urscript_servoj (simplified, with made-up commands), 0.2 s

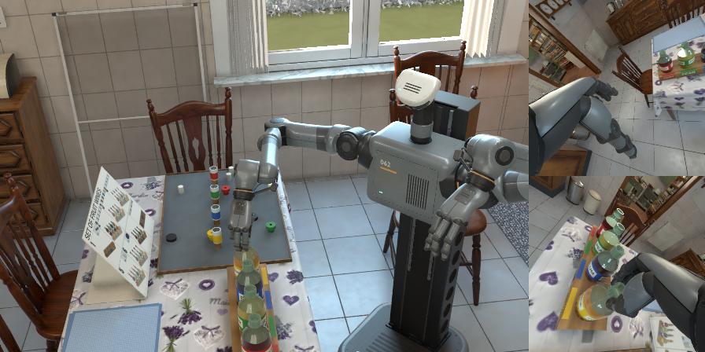R joints 14 84 -9 125 79 -61 13, 536 -303 191, 0 -3 -100, 89 47 -1, 24, tips 17 24 123, 25 65 125, 6 65 125, -14 43 57. L joints 56 114 -15 123 114 -78 32, 462 298 458, 1 -1 -100, -99 17 -1, 96, tips 17 13 122, 29 -106 123, 6 -107 125, -18 -107 121. Torso joints 587. Base. Camera 1533 725 1321, -62 -58 -53, -66 75 -4
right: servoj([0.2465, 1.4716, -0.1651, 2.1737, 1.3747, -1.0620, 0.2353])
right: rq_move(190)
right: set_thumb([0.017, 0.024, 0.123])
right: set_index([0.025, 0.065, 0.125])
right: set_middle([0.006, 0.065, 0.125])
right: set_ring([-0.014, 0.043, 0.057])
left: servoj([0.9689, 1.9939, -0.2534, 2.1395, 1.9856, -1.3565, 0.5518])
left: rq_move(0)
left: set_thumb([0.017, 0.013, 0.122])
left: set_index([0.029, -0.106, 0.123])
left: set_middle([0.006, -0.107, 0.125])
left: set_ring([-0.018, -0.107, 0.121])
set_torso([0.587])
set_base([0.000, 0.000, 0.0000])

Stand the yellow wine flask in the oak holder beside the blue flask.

right: servoj([0.2482, 1.4655, -0.1768, 2.1729, 1.3633, -1.0592, 0.2369])
right: rq_move(229)
right: set_thumb([0.022, 0.059, 0.110])
right: set_index([0.024, 0.047, 0.118])
right: set_middle([0.006, 0.048, 0.117])
right: set_ring([-0.013, 0.043, 0.057])
left: servoj([0.9676, 1.9884, -0.2526, 2.1389, 1.9808, -1.3590, 0.5537])
set_base([0.000, 0.000, 0.0002])
